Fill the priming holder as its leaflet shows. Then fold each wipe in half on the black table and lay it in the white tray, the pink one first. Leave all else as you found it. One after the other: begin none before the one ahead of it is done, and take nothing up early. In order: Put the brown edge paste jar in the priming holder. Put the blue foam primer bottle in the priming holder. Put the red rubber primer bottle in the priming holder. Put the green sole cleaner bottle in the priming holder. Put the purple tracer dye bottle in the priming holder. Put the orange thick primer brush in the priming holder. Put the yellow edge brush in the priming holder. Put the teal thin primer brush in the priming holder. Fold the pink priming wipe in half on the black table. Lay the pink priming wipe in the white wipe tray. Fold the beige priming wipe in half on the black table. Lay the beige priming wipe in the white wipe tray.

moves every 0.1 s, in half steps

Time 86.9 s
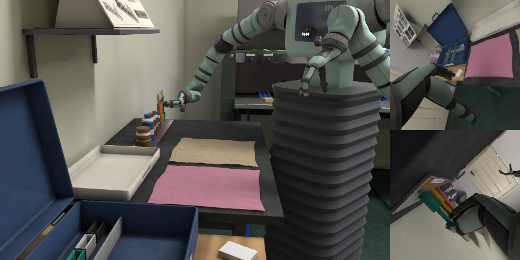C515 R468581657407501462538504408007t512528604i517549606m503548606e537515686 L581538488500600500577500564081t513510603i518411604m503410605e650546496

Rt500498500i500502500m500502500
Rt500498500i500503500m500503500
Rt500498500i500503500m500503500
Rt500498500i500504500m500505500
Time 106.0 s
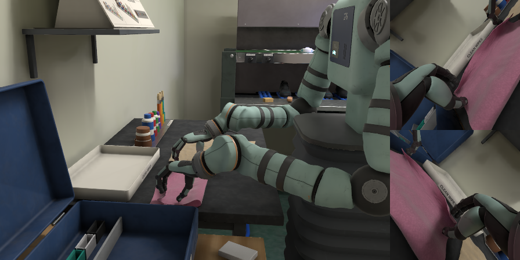C515 R495596512463593493409463482032t513517604i518562605m503562605e595566556 L488596457466593516584538460032t513483604i517439605m504439605e582567399

R487498502496500515500 L487498502506500513500
R475496503 L475496503504500507500
R467498505499500503500 L466496503
R469496504500500504500 L466496503502500504500
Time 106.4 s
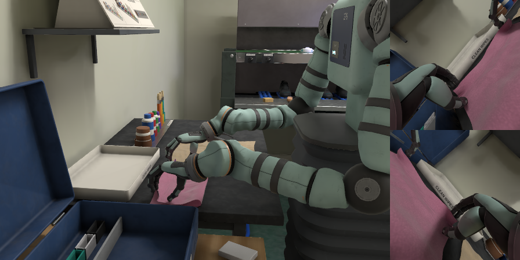C515 R488596512458590492411457483032t513517604i518562605m503562605e593565556 L482596458462590518582543461032t513483604i517439605m504439605e580566400

R471492505500500509500 L470494503504500507500
R471490505497500513500 L472490502506498513500
R471488505496500515500 L472488502506498517500
R473486504495500518500 L472486502506500517500
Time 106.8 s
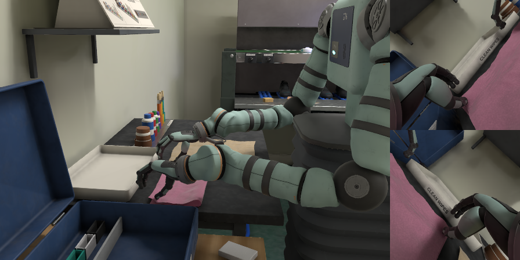C515 R482595513451587490415450484032t513517604i518562605m503562605e589565555 L476594459454586521578551464032t513483604i517439605m504439605e576566402

R473484504497500517500 L473484504507500514500
R476480505499500512500 L477480503504500509500
R481474503 L483474502
R494470501502502495500 L494470501497500495500
